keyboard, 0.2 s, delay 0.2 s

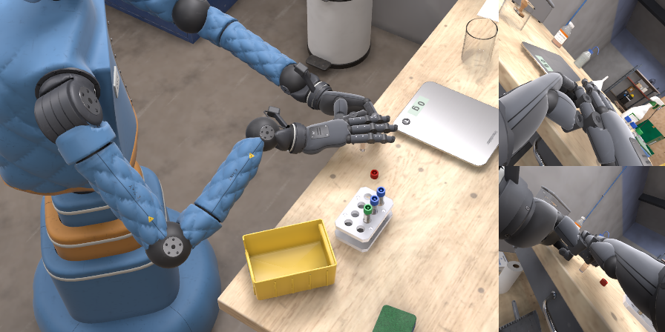R 128 1406 1146, 56 83 4, 82 -56 5, 29, tips 59 103 74, 33 144 96, 6 154 100, -22 144 97. L 144 1366 1153, 19 10 -98, -98 0 -19, 24, tips 17 -26 123, 25 -67 124, 6 -67 125, -13 -40 66. Camera 1409, -6 78 62, 100 7 0

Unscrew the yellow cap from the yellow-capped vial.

R> x17 index -1 -2 1 L> d1 f1 s1 x1
